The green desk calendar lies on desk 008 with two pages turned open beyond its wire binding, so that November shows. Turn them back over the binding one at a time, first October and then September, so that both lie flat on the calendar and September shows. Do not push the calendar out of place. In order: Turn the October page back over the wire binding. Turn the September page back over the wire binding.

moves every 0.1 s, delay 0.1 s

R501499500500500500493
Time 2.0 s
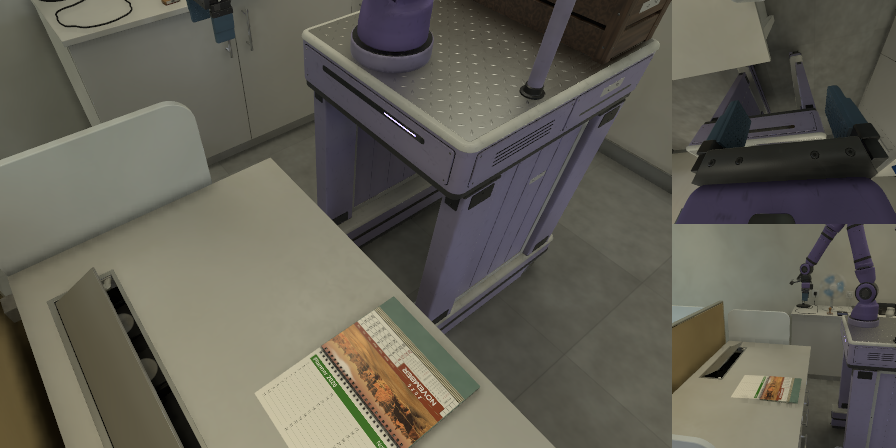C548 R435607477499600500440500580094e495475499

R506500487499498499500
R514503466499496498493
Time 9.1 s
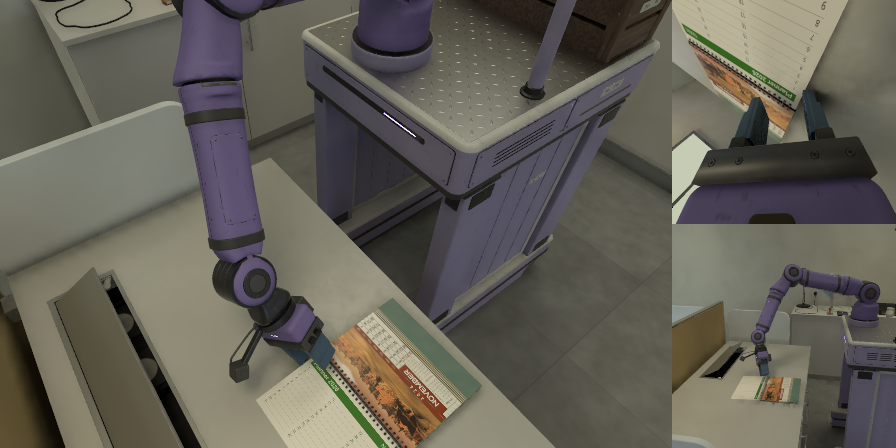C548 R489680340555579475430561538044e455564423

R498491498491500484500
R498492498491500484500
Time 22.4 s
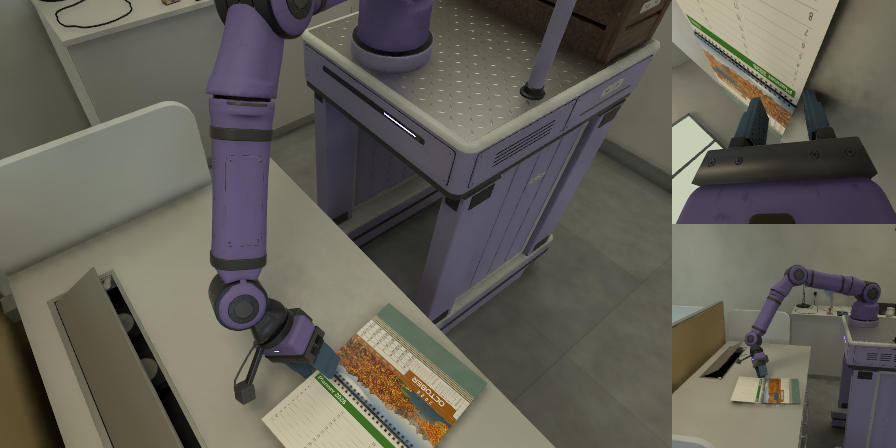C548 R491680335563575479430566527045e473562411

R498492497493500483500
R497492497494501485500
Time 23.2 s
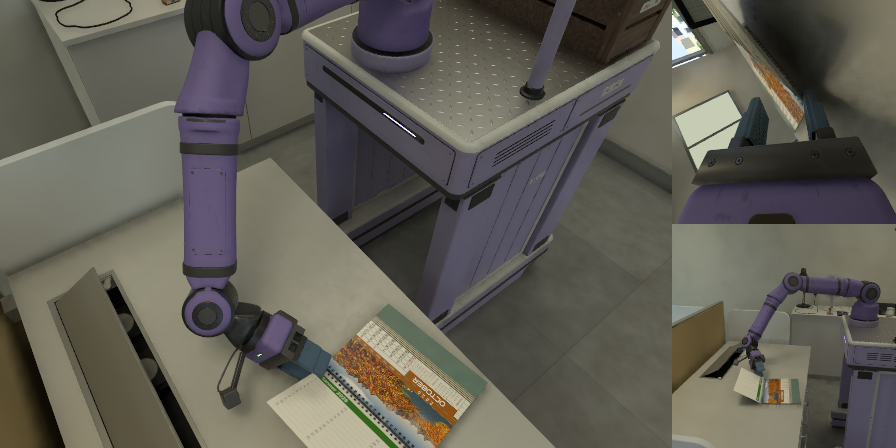C548 R490676333581551472452586519045e460574417

hold
R500499501
R500496501497499504497
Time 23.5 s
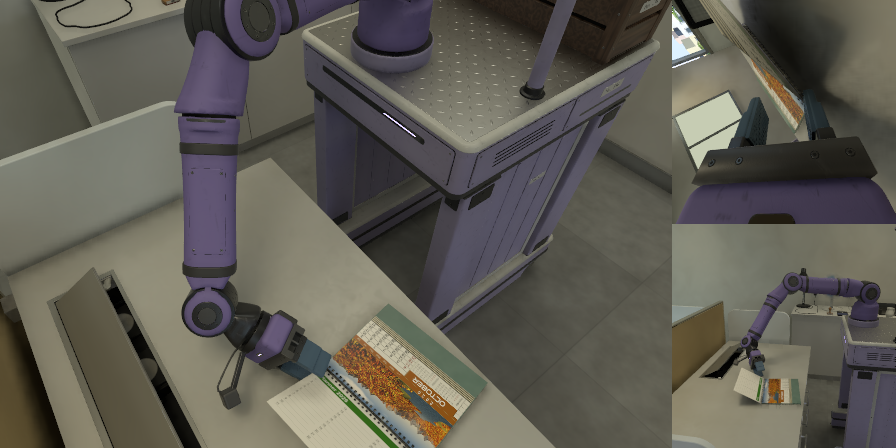C548 R490676333581551472452586519045e460574417

R499490500493499510497
R498486499490499513500
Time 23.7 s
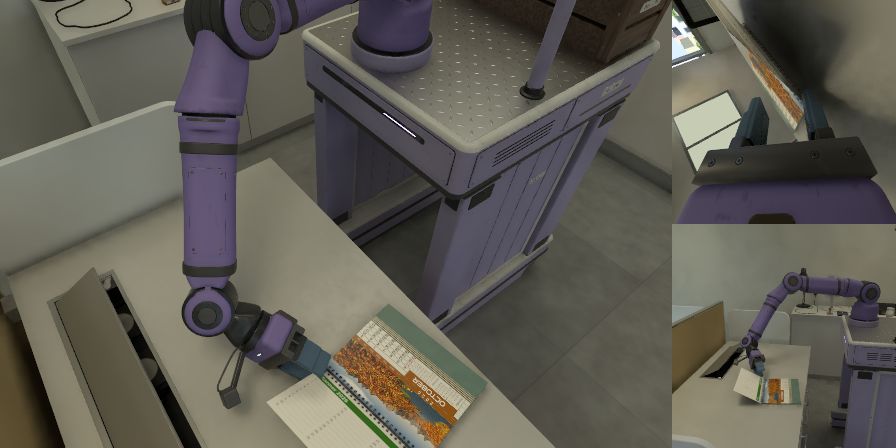C548 R490676333580553472450585517042e460573417

R498486500489498514500
R499486502488497514492
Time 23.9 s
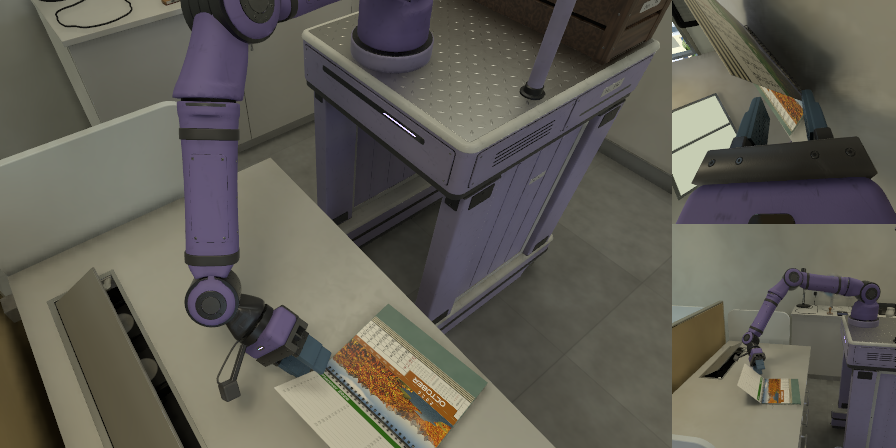C548 R489673333575558468442581511042e460567419

R501485504488496513500
R504485507488495513494
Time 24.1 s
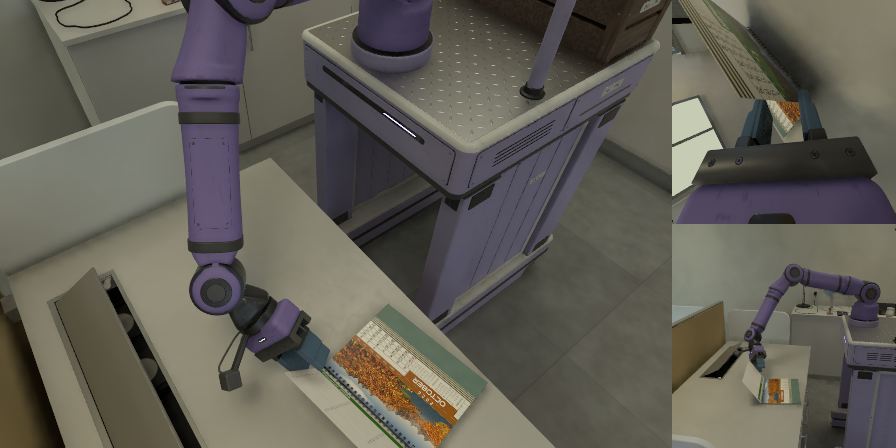C548 R489670333569563464434575502034e459562420

R506487509488494513500
R507489510489493512496
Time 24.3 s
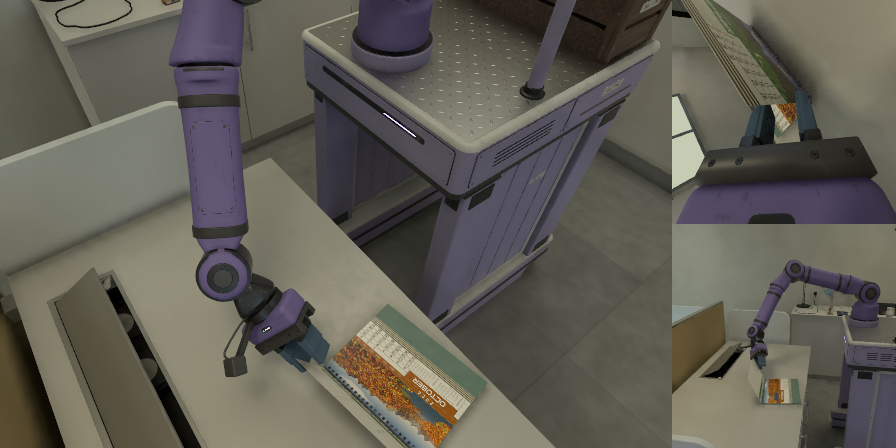C548 R489667334564566461427568493028e458556423

R507491511489493512500
R508493511489492512496
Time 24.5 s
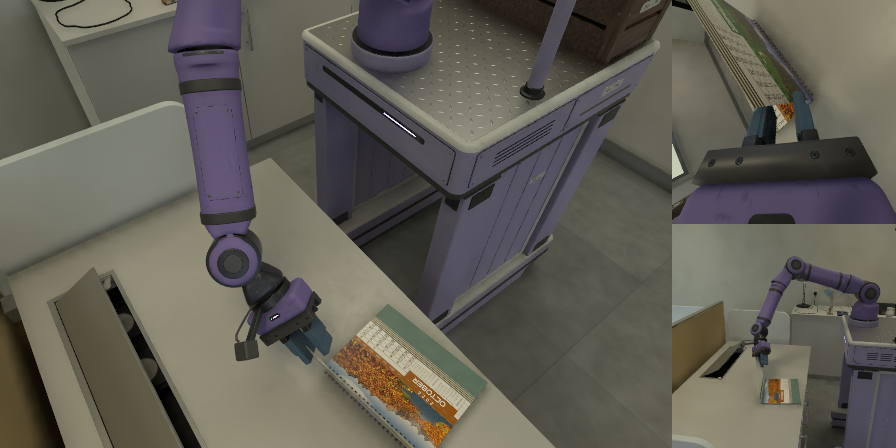C548 R491665336560568458421559484024e456553426

R508495512490491512500
R507497510490491512500
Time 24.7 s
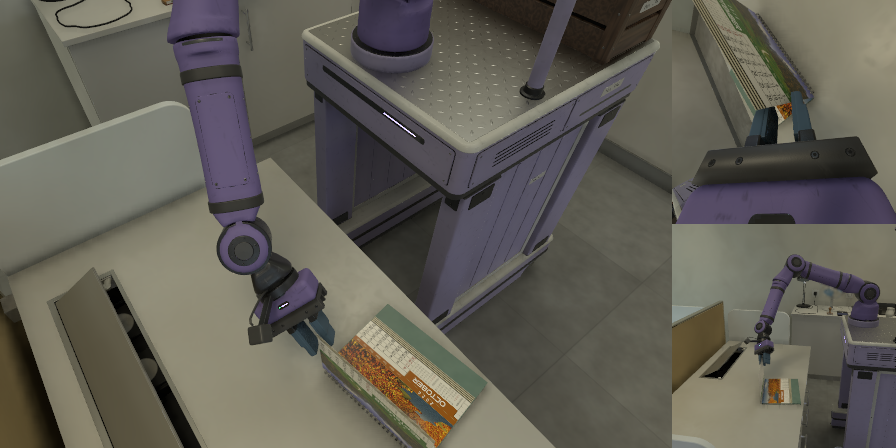C548 R492663338556570455417550474020e454550429

R505498509490491512500
R503499507491490512500
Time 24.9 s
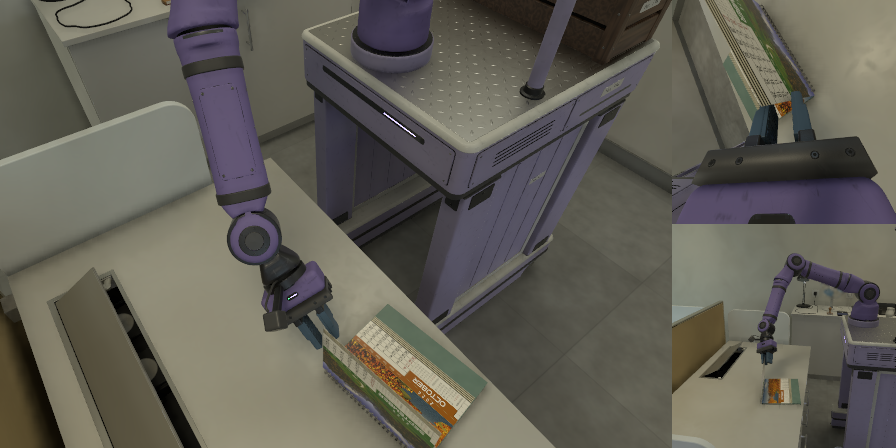C548 R494663341553571454415540465020e452549431

R502500506491490512500
R502501505491491512500
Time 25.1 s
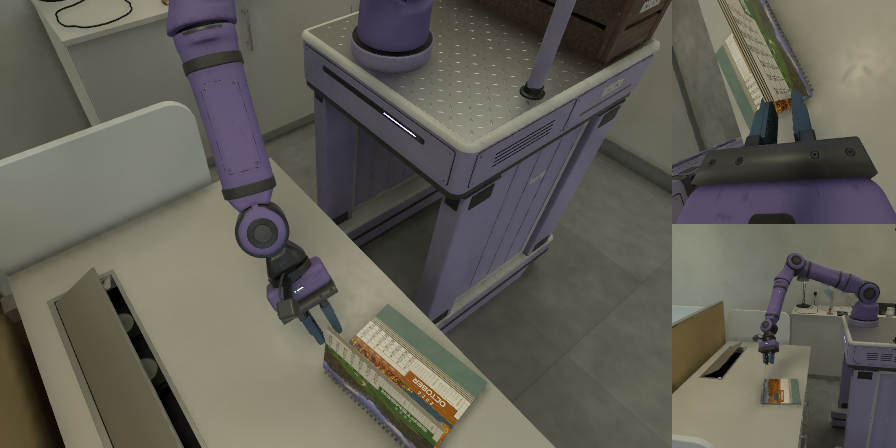C548 R494663342549573452415529456020e450549433

R501502505491491512500
R503502505490490513500
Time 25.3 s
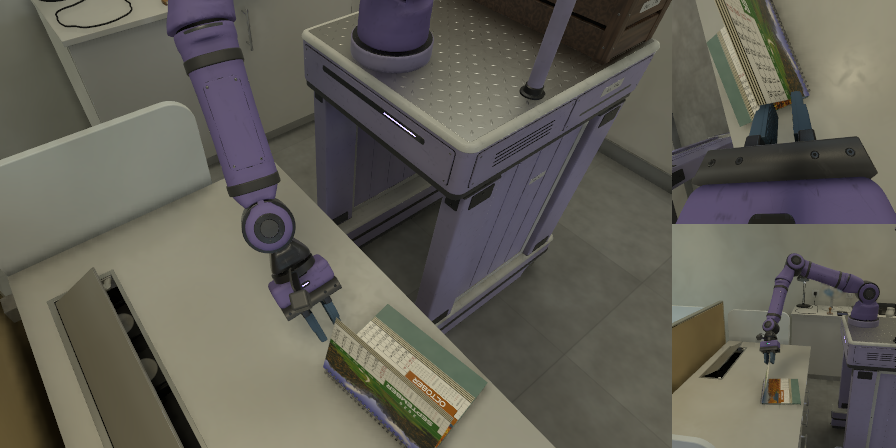C548 R494663343546574451416518449020e448550434

R505503506491490513500
R508503508492490513505
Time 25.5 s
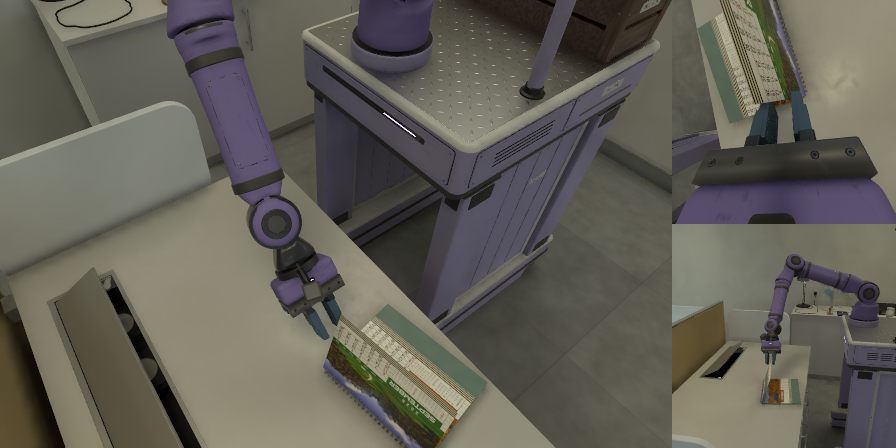C548 R495664344543574448419506441020e446551436

R509503508492491512500
R510504509492491512505
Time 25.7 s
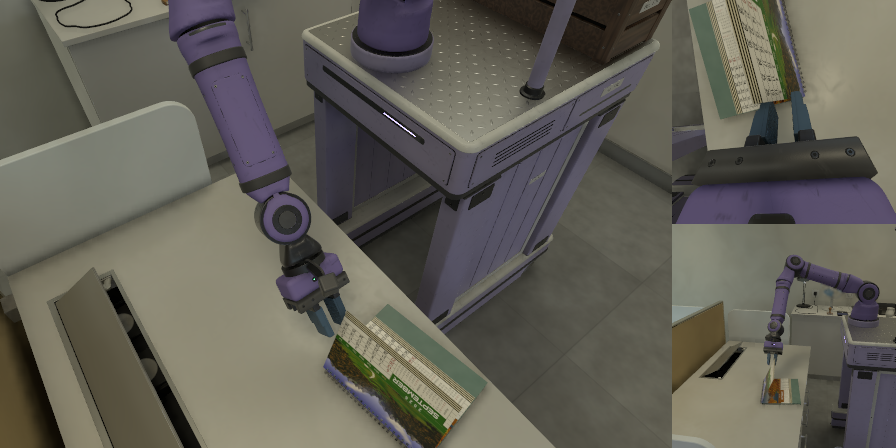C548 R496665346539575447424494435025e446552436

R511505510492490513500
R511506508492490514505e499507499
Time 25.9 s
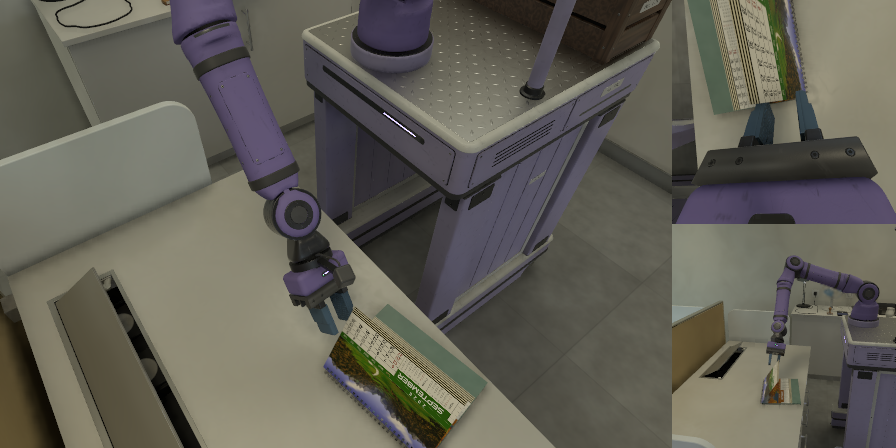C548 R498666348536575445430483431030e445553437

R510508507492491514500e499509497
R509511506493491514507
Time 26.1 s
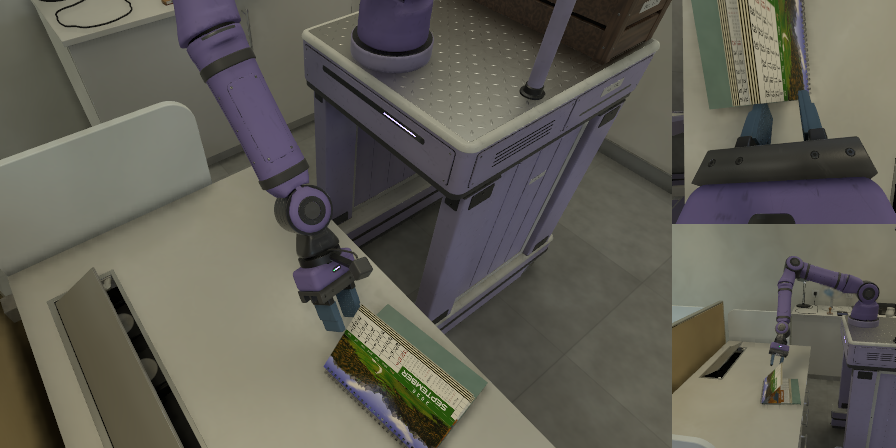C548 R501668349532575443438471427035e444554437

R508513506493491514500
R509516506494491514503
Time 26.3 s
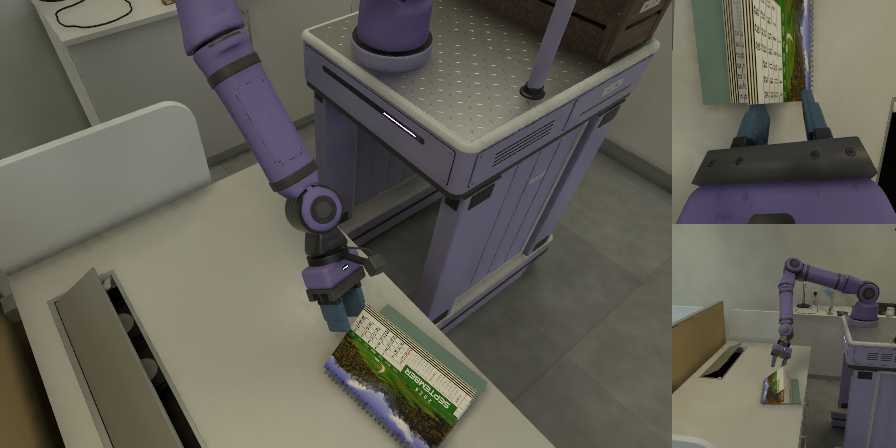C548 R502670351528575440446461425042e445556435

R507520506496491515500
R504518505500494514500
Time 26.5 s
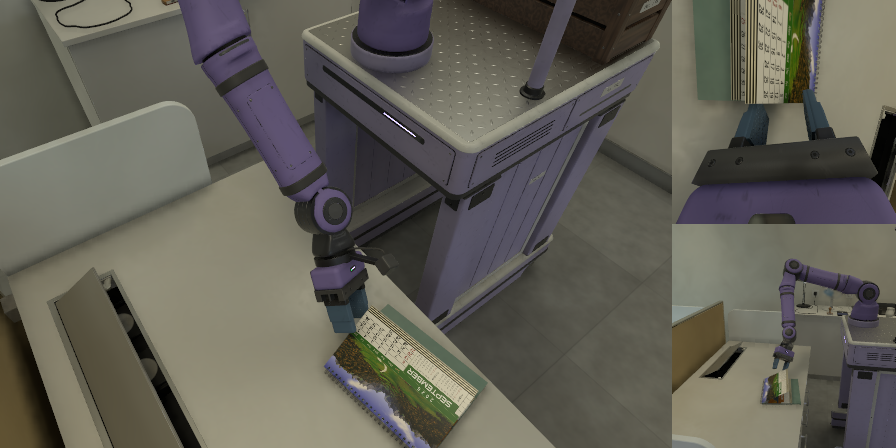C548 R504674352524575439456452424045e447558433

R499512506504499510500
R495506507507503507500
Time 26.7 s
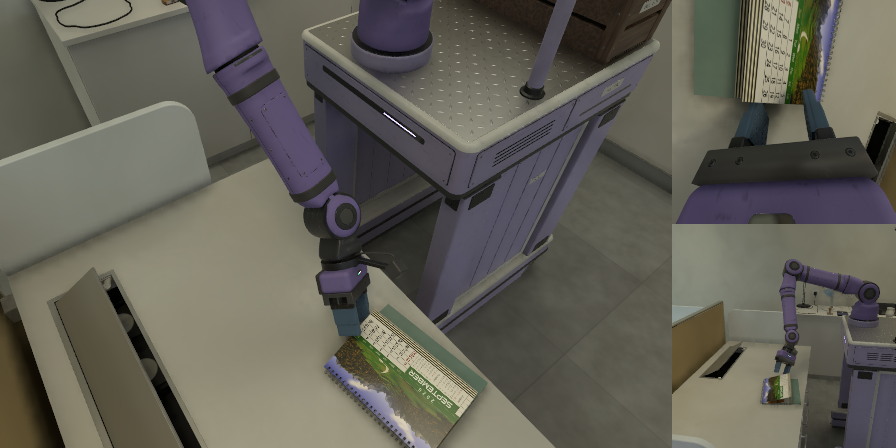C548 R505678353519577439466447422045e452557428

R493503507509505505500e530478484
R495500505507504504500e524483488
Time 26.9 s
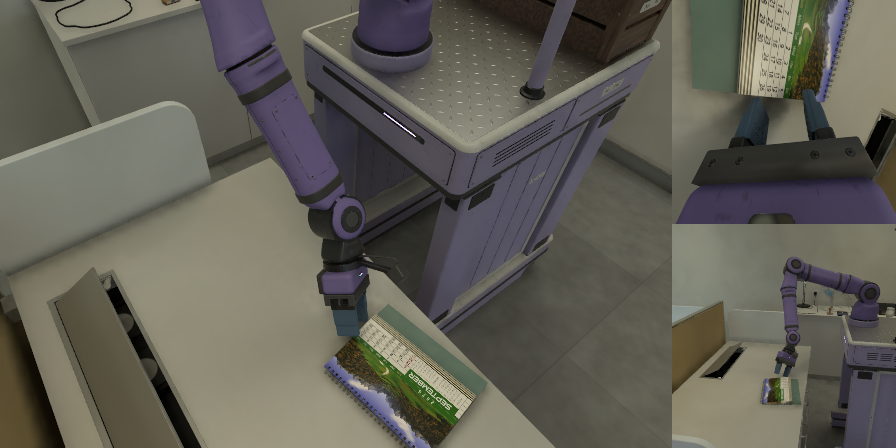C548 R504680354514581443467449420045e458553424

hold
hold
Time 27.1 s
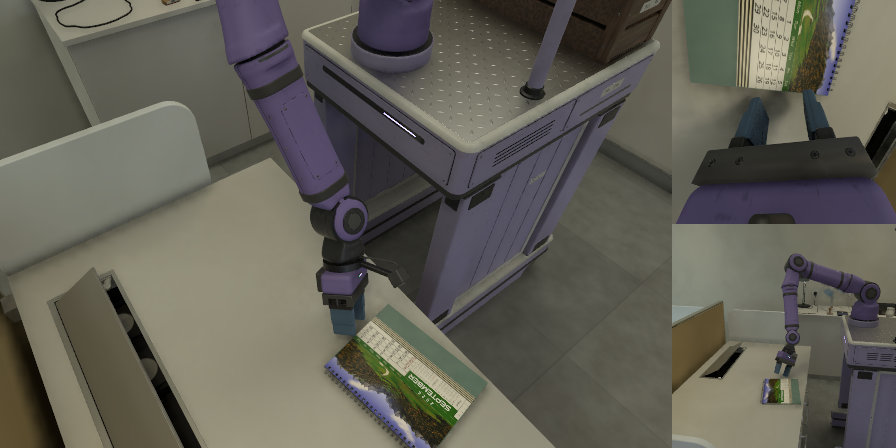C548 R503681355510584447466453419045e463549422

hold
hold
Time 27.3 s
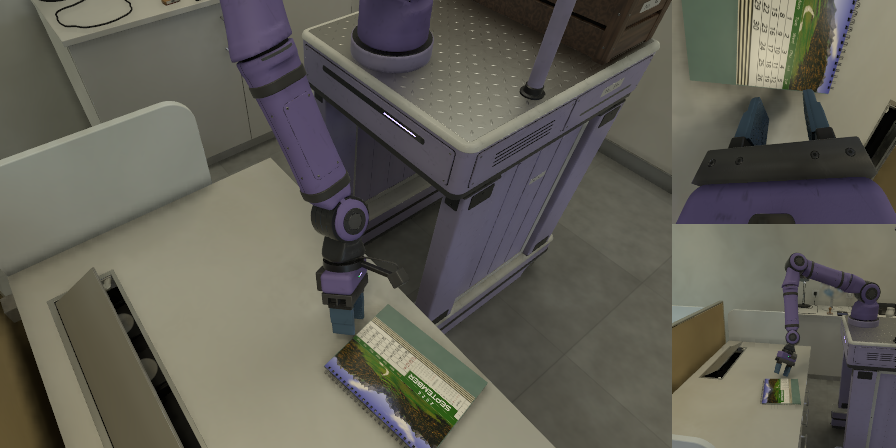C548 R503681355509585448466453418045e464549422

hold
R501498500
hold
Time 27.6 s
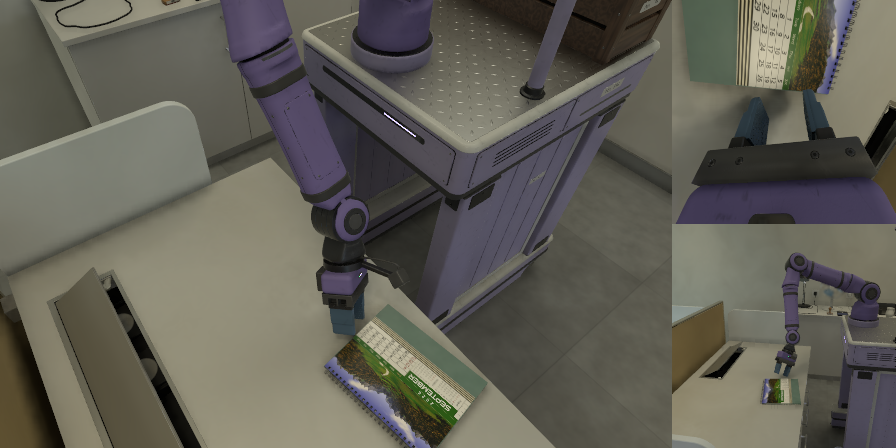C548 R503680355509585448466453418045e464548421

hold
hold
R501492483
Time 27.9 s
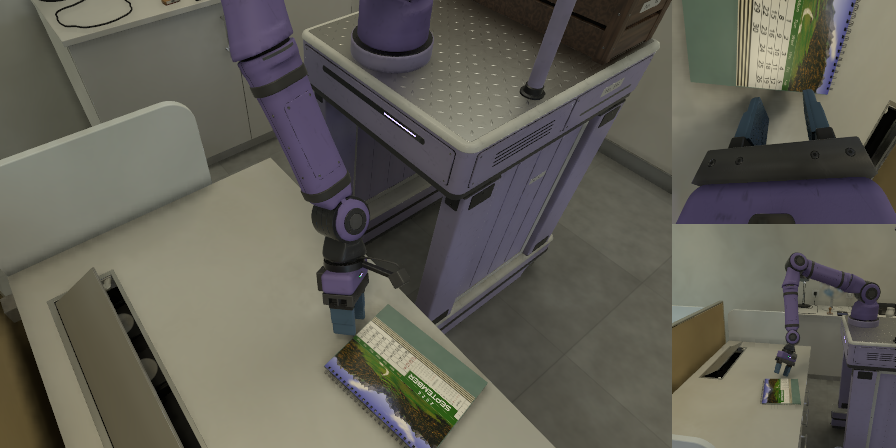C548 R503680355509585448466453418045e464548421

R501486466
R503488458
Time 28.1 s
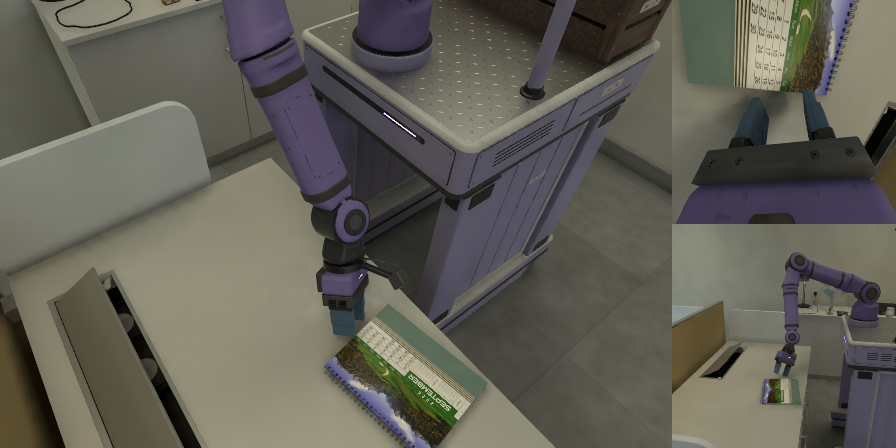C548 R503679352509585447466453418045e466547420

R502495458
R503502457
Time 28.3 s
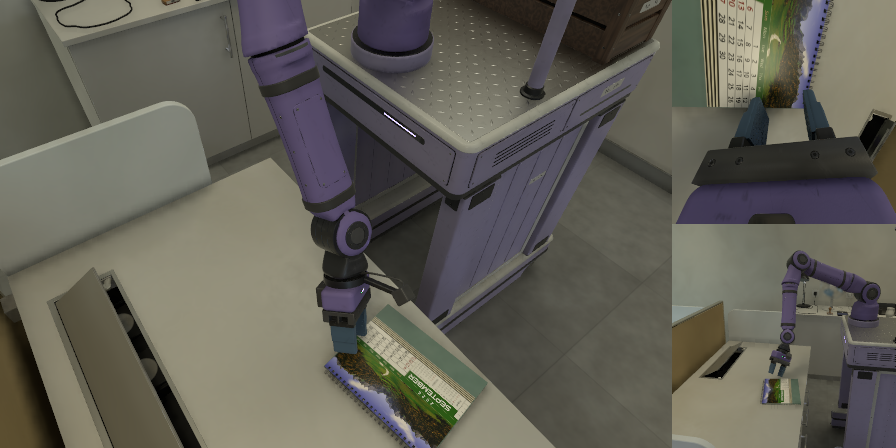C548 R503677343509585448466453418045e473545417

R502507461
R502507477
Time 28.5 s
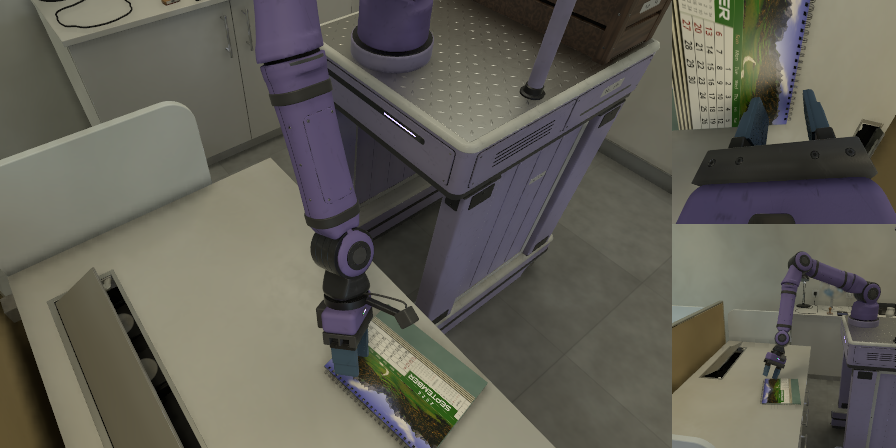C548 R504677333509585448466453418045e480547412

R500505495
R498502505
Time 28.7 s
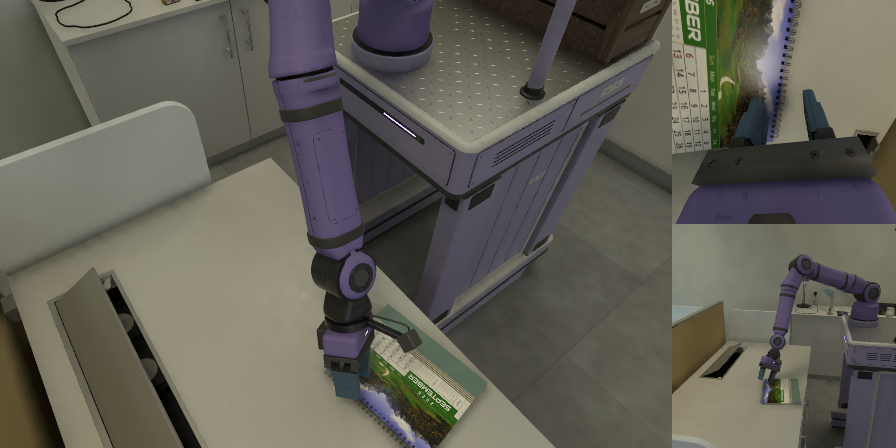C548 R504679327509585448466453418045e484550409

R497501510
R497501512
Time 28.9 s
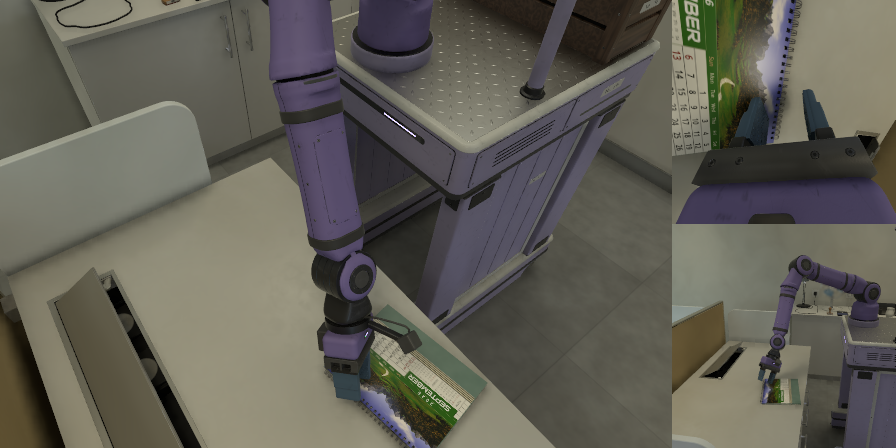C548 R504679328509585448466453418044e484550409

R498501512
R498501513
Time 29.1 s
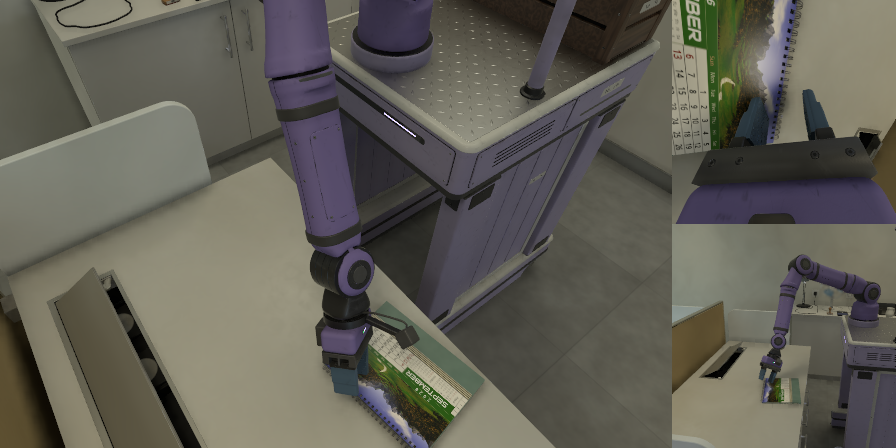C548 R503679330509585447466453418044e482550410

R498501512
R498498509
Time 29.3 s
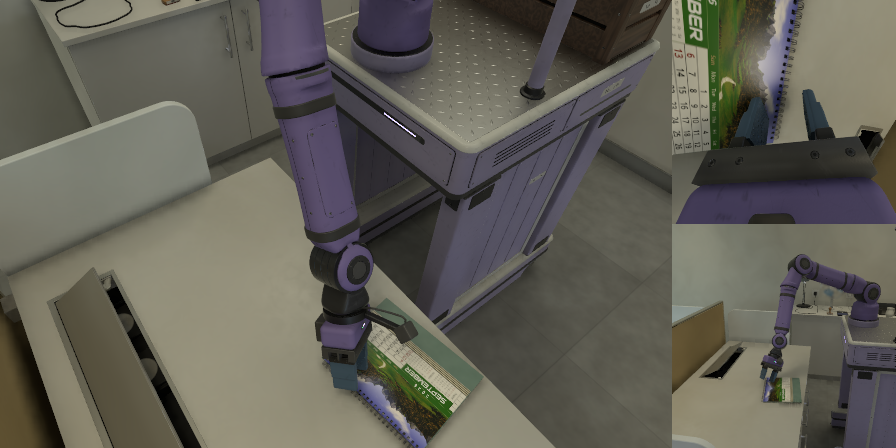C548 R503679332509585447466453419044e480550411

R500496505
R500496502
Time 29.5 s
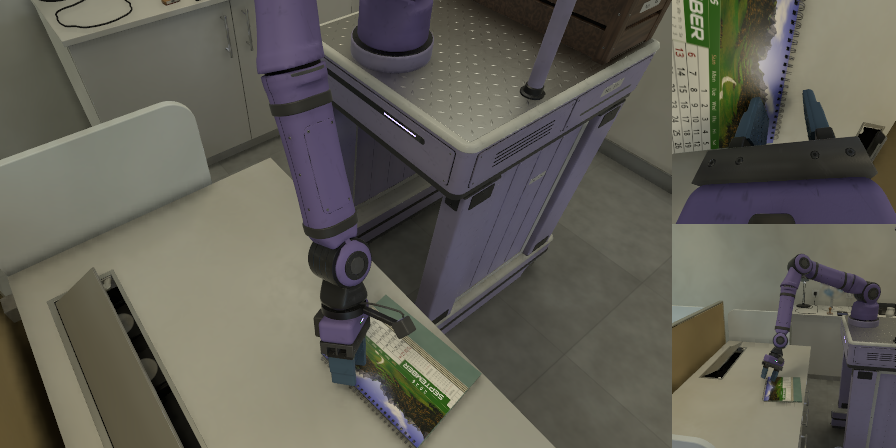C548 R502679333509585448466453418045e479549412

hold
hold
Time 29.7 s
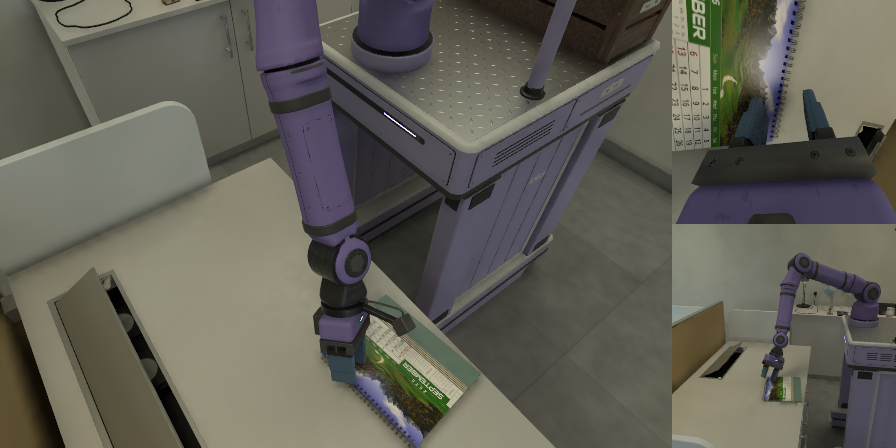C548 R502678334509585448466453418045e479548413

hold
R493484512500500500518e490486511
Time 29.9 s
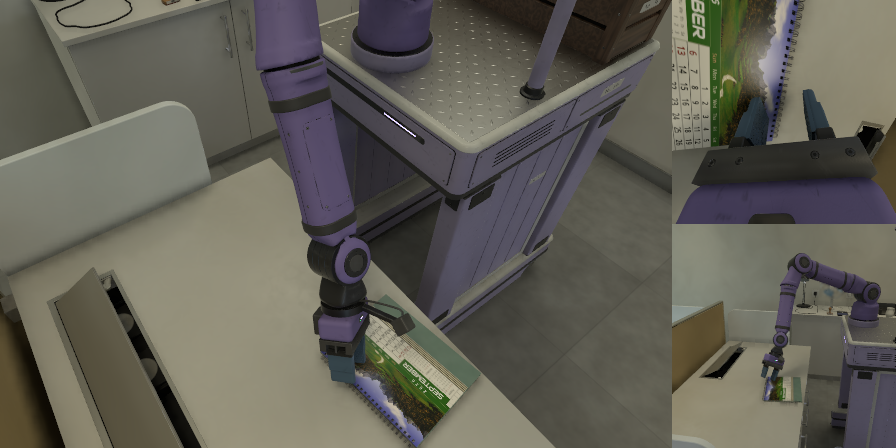C548 R502678334509585448466453418045e479548413

R485469522500500500535e484471522
R484459522e489463525
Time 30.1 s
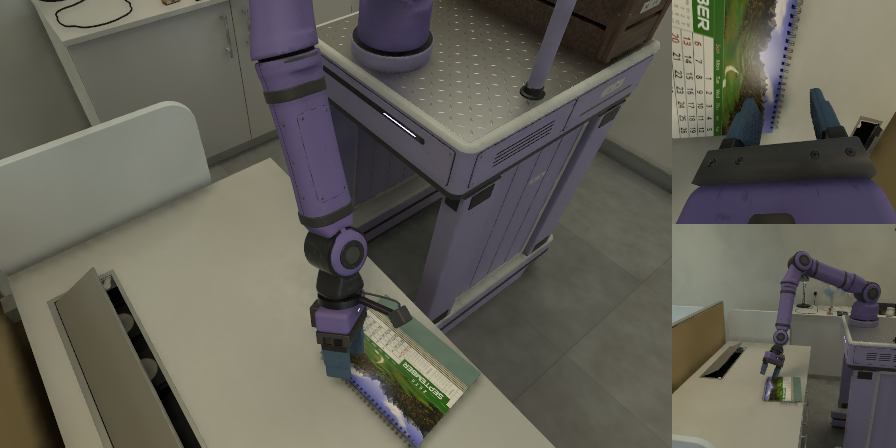C548 R500674337509585448466453418070e477546414

R488456517500500500515e498460523
R492454511e507459521
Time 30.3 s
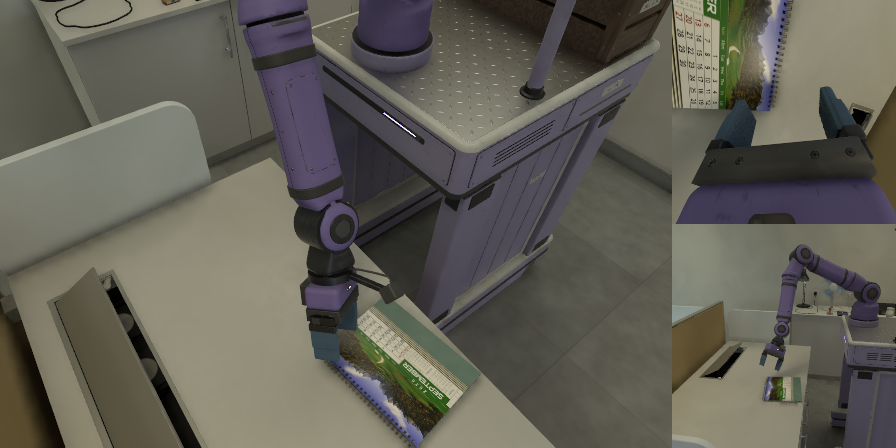C548 R497665341509585447466453418090e474538420

R496457507e512463518
R499473504e509477511
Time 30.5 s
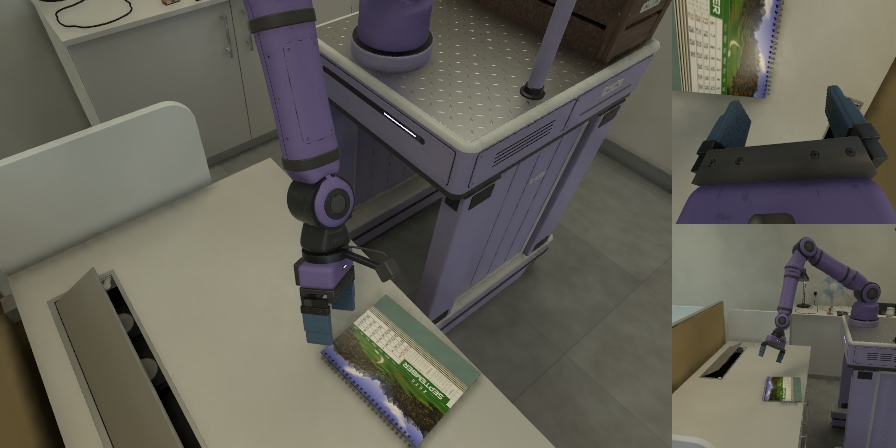C548 R495655343509585447466453419094e475529425

R500490501e504493503
Re501500500
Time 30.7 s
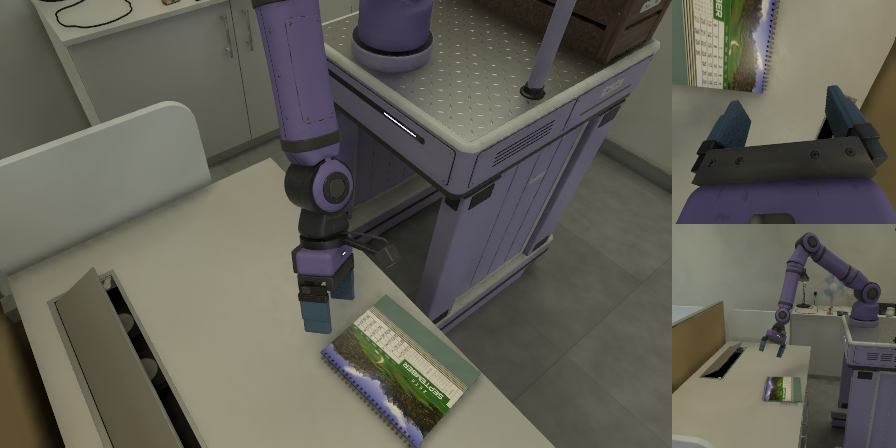C548 R495651344509585448466453418094e478523428

hold
R500499501
hold
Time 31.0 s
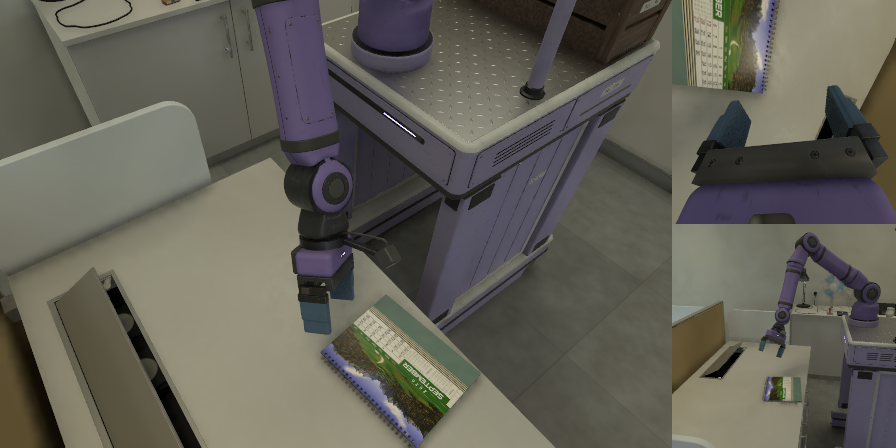C548 R495651344509585448466453418094e478523427

hold
hold
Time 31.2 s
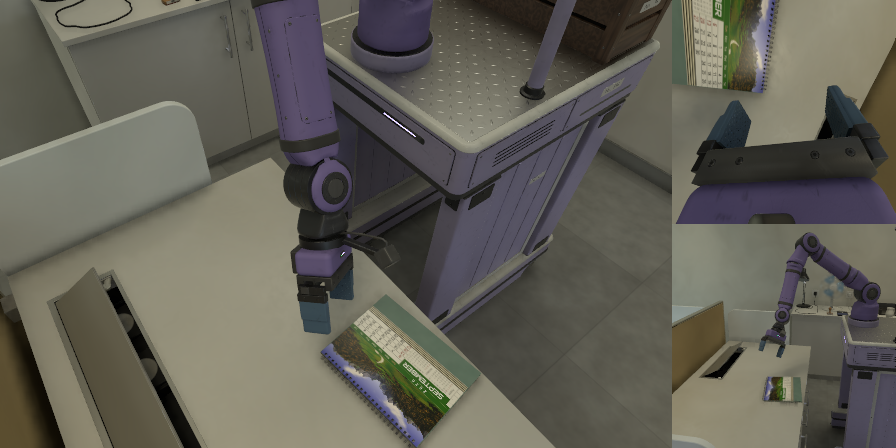C548 R495651344509585448466453418094e478523428

hold
hold
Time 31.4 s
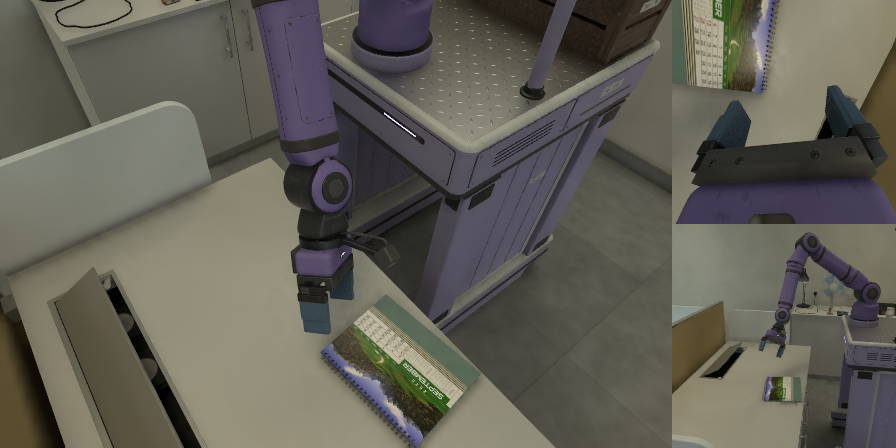C548 R495651344509585448466453418094e478523428

hold
hold
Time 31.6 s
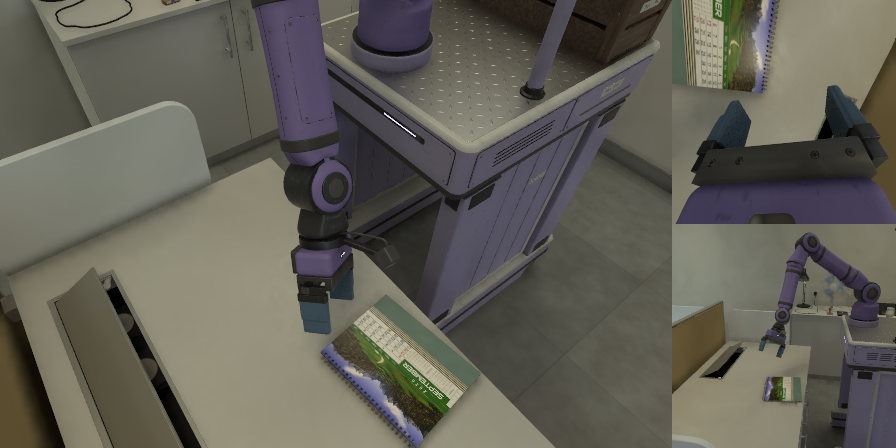C548 R495651344509585448466453418094e478523428

hold
hold
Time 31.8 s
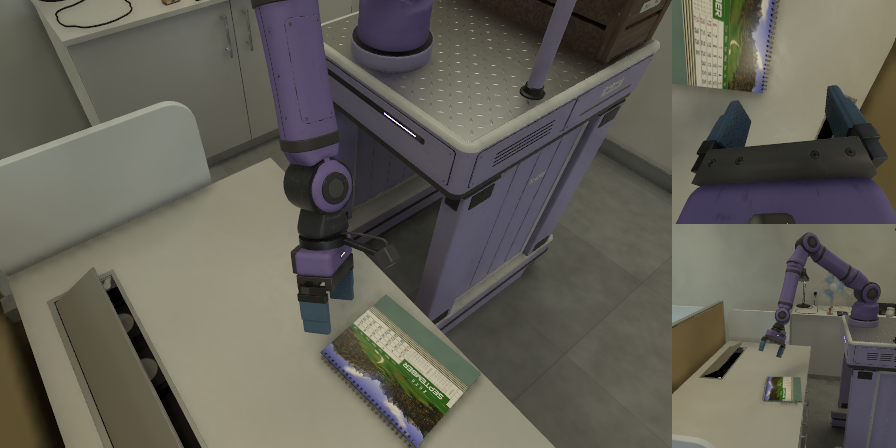C548 R495651344509585448466453418094e478523428

done
